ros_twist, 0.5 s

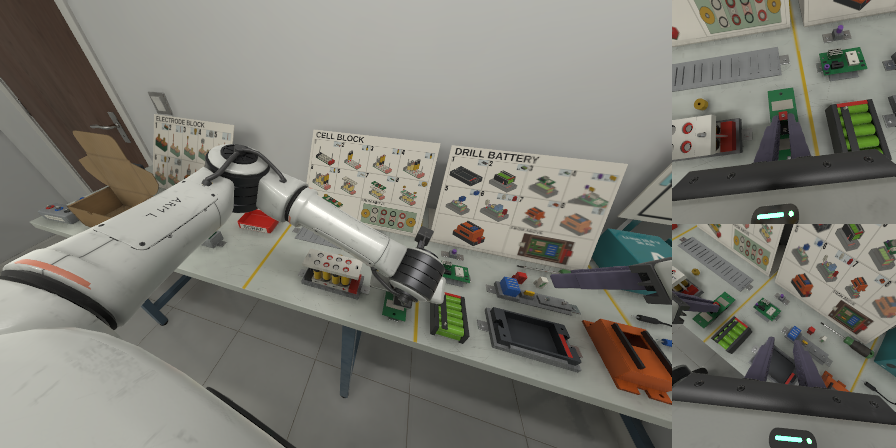R 557 -226 182, 45 36 -82, 63 -77 0, 36. L 507 49 32, 51 8 -86, 16 -99 0, 15. Base. Head 27 40. Camera 146 39 515, 68 35 -64, 46 -89 0

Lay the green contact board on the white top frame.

right_twist: {linear: {x: 0.000, y: 0.000, z: 0.000}, angular: {x: 0.00, y: 0.00, z: 0.00}}
right_gripper: {position: 0.036}
left_twist: {linear: {x: -0.001, y: 0.000, z: 0.075}, angular: {x: 0.00, y: 0.00, z: 0.00}}
left_gripper: {position: 0.000}
cmd_vel: {linear: {x: 0.000, y: 0.000}, angular: {z: 0.000}}
head: {pan: 0.00, tilt: 0.00}
